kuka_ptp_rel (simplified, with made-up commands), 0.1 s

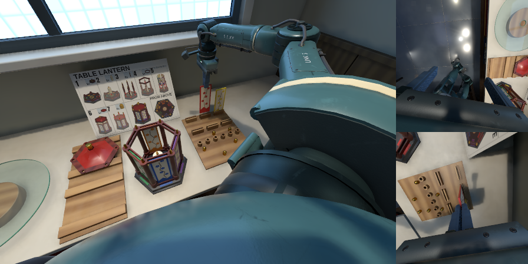R joints 96 70 -103 66 -86 84 -66, 470 -562 992, 1 -1 -100, 88 -48 1, 3. L joints 145 77 -111 122 -61 112 -87, 299 332 1200, -1 0 -100, 70 -71 0, 110. Torso joints 446. Base. Head -49 48. Camera 81 -60 1373, 44 -51 -74, -76 -66 0

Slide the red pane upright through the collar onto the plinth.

R: PTP_REL {A1 2.44, A2 0.77, A3 -0.35, A4 4.15, A5 0.00, A6 1.91, A7 6.97}
R: GRIP(0.0)
